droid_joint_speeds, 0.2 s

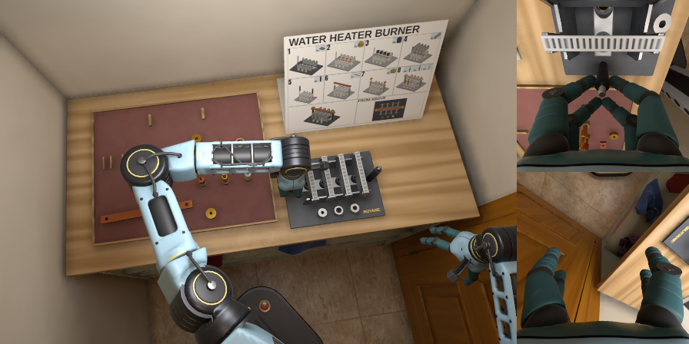R joints 77 18 -71 72 -106 100 141, 547 -78 135, 0 0 -100, 0 100 0, 112, tips 19 -66 131, 19 66 131, -19 66 131, -19 -66 131. L joints 57 78 -64 120 80 -87 95, 399 326 91, 1 1 -100, -58 -82 -1, 16, tips 18 15 130, 19 -17 131, -19 -8 132, -19 6 132. Torso joints 714. Base. Camera 150 175 1077, 21 22 -95, 73 -68 0

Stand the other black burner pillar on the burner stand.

[0.00, 0.00, 0.00, 0.00, 0.00, 0.00, 0.00, 0.00, 0.000, 0.000, 0.000, 0.000, 0.000, 0.000, 0.000, 0.000, 0.000, 0.000, 0.000, 0.000, 0.00, 0.00, 0.00, 0.00, 0.00, 0.00, 0.00, 0.75, 0.000, 0.034, 0.001, 0.000, -0.034, 0.001, 0.000, -0.055, -0.003, 0.000, 0.054, -0.003, 0.000, 0.000, 0.000, 0.00]
